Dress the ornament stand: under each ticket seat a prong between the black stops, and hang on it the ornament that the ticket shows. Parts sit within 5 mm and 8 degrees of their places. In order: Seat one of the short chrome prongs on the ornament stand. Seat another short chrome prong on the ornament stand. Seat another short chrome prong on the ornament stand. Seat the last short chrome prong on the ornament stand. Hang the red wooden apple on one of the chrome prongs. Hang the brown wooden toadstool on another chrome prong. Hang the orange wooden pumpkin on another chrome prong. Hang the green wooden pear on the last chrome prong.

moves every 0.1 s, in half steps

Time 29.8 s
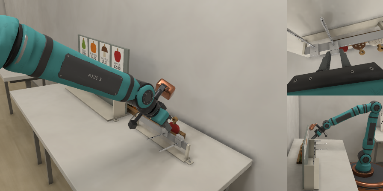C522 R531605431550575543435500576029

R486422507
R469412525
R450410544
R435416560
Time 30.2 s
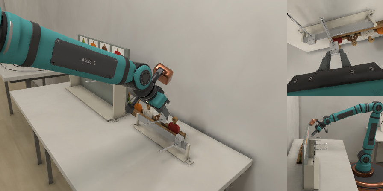C522 R526590435550575543435500576029

R426424571500500500500
R422428576
R422428576
R422428576
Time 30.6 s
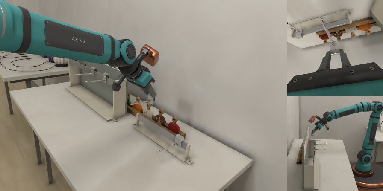C522 R513577449551575543435500576029

R423428574
R422430573
R421430575
R420432577499500502500
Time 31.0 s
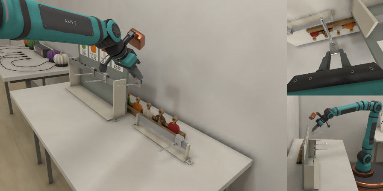C522 R499564463551575543435500576029

R418436578
R417444580
R415452583
R412460584
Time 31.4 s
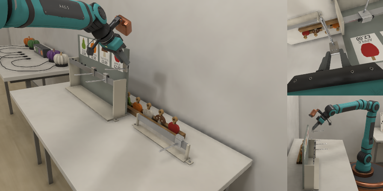C522 R484554477550576542436501576029

R411470586
R410480587
R410490587
R408500588501498503500
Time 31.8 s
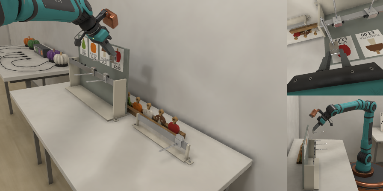C522 R468550494550576542436501576029

R409510586
R410518587
R411526586500500500500
R411530586
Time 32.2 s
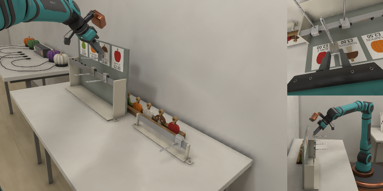C522 R451553510550576542435500576029

R412530584
R412530584
R416528582
R420526577501500503500
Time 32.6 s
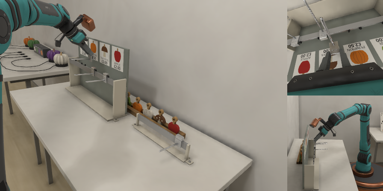C522 R435559526550576542435501576029

R429524569
R443520556
R458514539
R472506525
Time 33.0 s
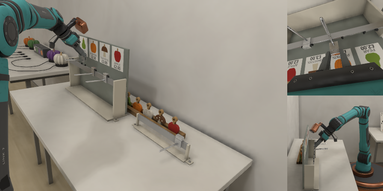C522 R424564538549577541436500576029

R485500512
R492498505
hold
hold
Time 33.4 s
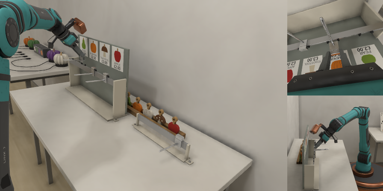C522 R421564540549577542435500576029

hold
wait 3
R503508495
R505518496501500498500
R507526497
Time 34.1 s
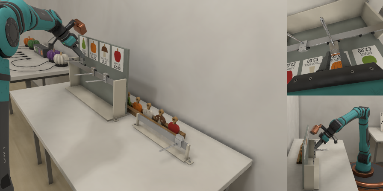C522 R422566540549576542435500576029

R506524499
R504526498
R501528498
R499528497
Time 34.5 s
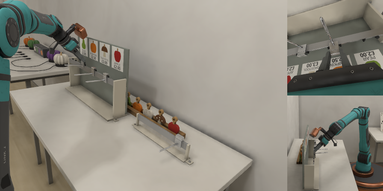C522 R422572540549576542435500576029

R499526497
R499516497
hold
hold
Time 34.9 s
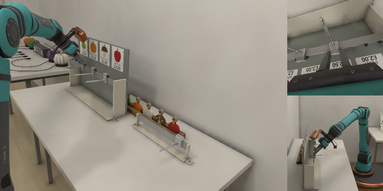C522 R422575540550576542435500576029

hold
hold
R502498497500500500523
hold
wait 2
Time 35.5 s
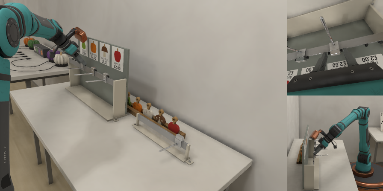C522 R422576540550576542435500576052

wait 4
R502496497
hold
hold
hold
R500494496
R494486491
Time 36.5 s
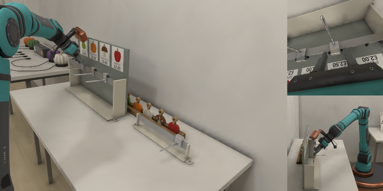C522 R423575539550576542435500576052

R488474482
R488464466
R499460447
R523470424
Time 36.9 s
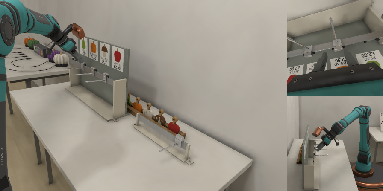C522 R421570533550576542435500576052

R548486407
R569498397
R574502393
R575504391500500500500
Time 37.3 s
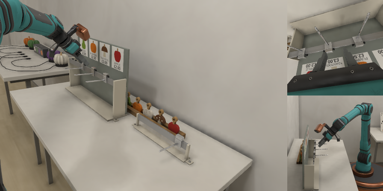C522 R433570515549576542435500576052

R573504390
R576504390
R573502390
R575502391
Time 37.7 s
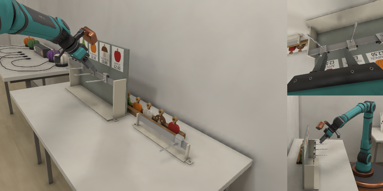C522 R446571495549576543435499576052

R577506392
R580508395501500498500
R582512398
R584514399
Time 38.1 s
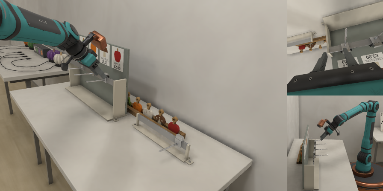C522 R461573476550575543435499576052

R586518403
R589520407
R592524409
R594528413
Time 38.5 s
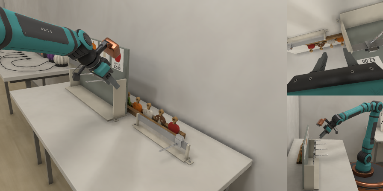C522 R478577460549575543435499576052

R595530416
R597532420
R598534423
R600536426
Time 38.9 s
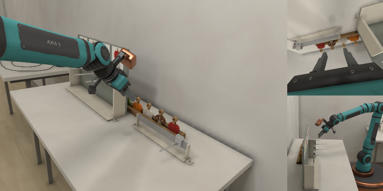C522 R495584445549575543435499576052

R602536428499502497500
R602538428
R602538428
R600538426501500498500
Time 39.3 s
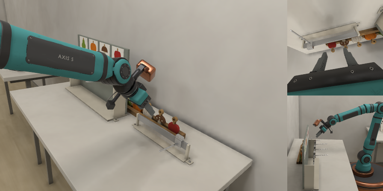C522 R514591432550575543435500576052

R600538426
R598536430
R592534435
R575530446
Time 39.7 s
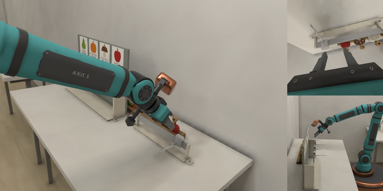C522 R531598420550575544435499576052

R559522457
R541516469
R526508481
R512502489
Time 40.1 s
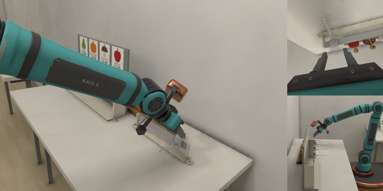C522 R538601415550575544435499576052

hold
hold
hold
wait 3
R502506504
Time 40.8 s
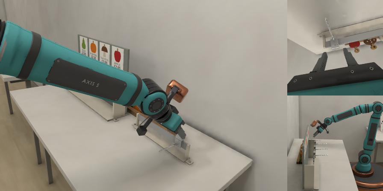C522 R539601414550575543435500576052

R506514509
R512526515
R514528516
R513526513
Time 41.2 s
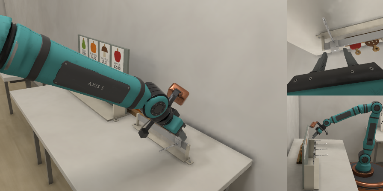C522 R541605417550575543435500576052

R508518510
R504510505
hold
hold
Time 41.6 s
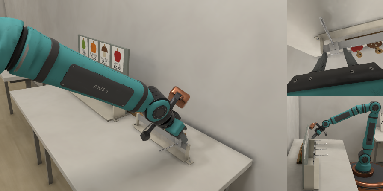C522 R542608418550575543435500576052

hold
hold
hold
R497498501
R496498502
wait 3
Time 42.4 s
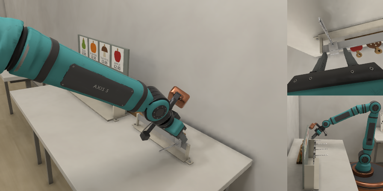C522 R542608418550575543435500576052

R498498499501500498460
R498498499501500498460
R498496499500500500460
R498496499500500500490
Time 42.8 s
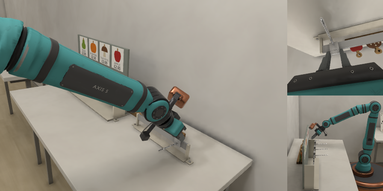C522 R542608419551574544435500576029

R498496499500500500490
R497498498500500500490
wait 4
R499490497
R499476497
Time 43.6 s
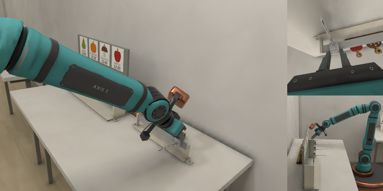C522 R542608418551574544435500576029

R497454498
R494434501
R481420514
R463414535
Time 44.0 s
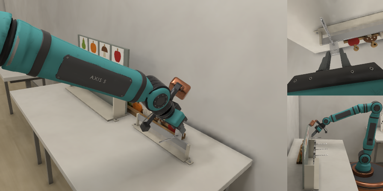C522 R541598419550575543435500576029

R440420556
R423430574
R415440583
R413444587
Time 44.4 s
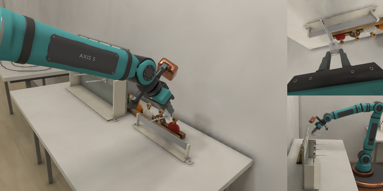C522 R529585431551575543435500576029

R413444587
R413444587
R413444587
R413446587
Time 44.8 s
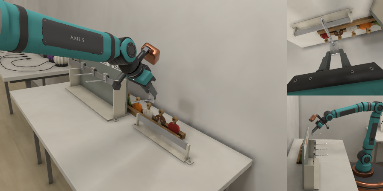C522 R513575447551575543435500576029

R413444587
R413446587499500502500
R415446588
R415446588
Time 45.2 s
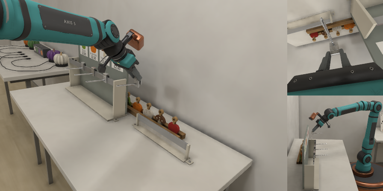C522 R498566463551575542436500577029

R413444587
R413444587
R413446587
R413450587
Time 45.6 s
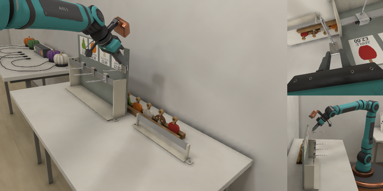C522 R482556480551575542436500577029

R413454587
R412458588
R410466592
R409474593
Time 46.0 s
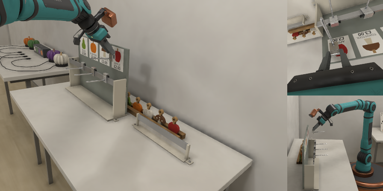C522 R466548496551575542436500577029

R409484593
R409492593501498503500
R408502591
R410510592
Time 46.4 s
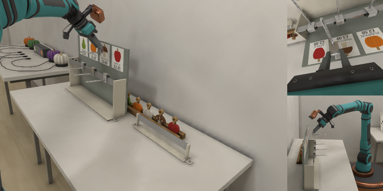C522 R449547514550576542435500576029

R410518592500500500500
R411524590
R411530590
R412532588
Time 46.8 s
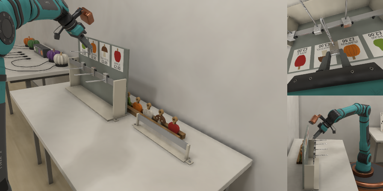C522 R432552531550576542435500576029

R412534588
R412534588
R414534585
R418532583
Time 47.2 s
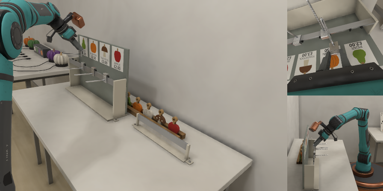C522 R416558548550576542435500576029

R426528574
R439522561
R456514543
R471508526
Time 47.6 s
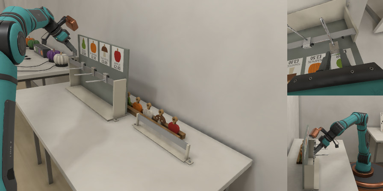C522 R404564560550576542435500576029

R484502514
hold
R500498500
R501498498499500502500
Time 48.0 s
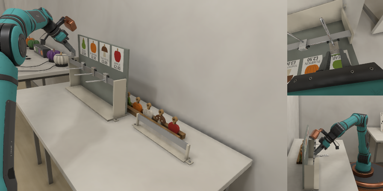C522 R402564562550576542435500576029

hold
hold
hold
hold
R503506495501500498500
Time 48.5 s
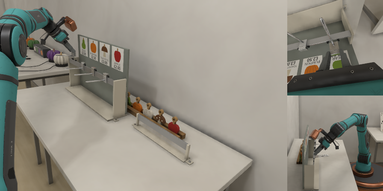C522 R402564563549576542435500576029

R503518495
R503526495
R504526498
R503528499
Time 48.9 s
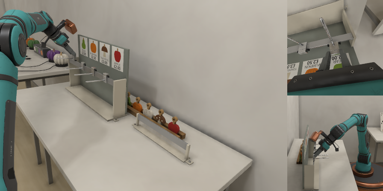C522 R403569562550576542435500576029

R501528498
R499528497
R500524496
R501514498
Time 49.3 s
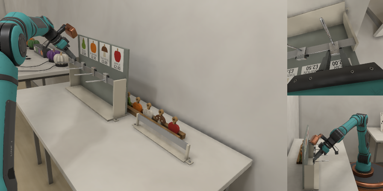C522 R403575563550576542435500576029

R502504497
hold
hold
R499496497
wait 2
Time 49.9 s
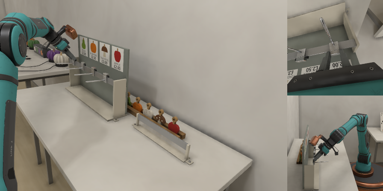C522 R403576563550576542435500576029

R502496497
hold
hold
R500496496
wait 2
R501496498500500500523
hold
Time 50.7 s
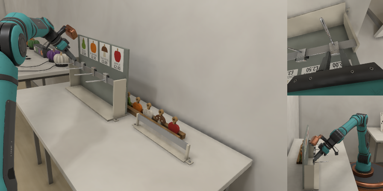C522 R403576562550576542435500576032

hold
hold
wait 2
R497490493500500500496
R490480486
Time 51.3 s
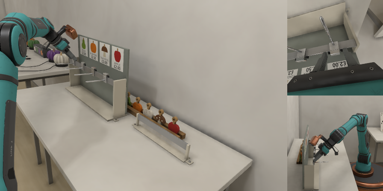C522 R403575562550576542435501576048

R489468474
R494458458
R517460440503500499500
R549472424
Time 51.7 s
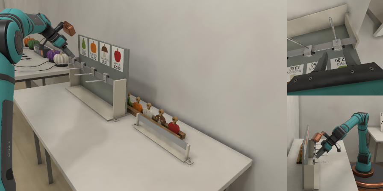C522 R402570556550576542435500576048

R575486413
R591492407
R592492405
R593492403
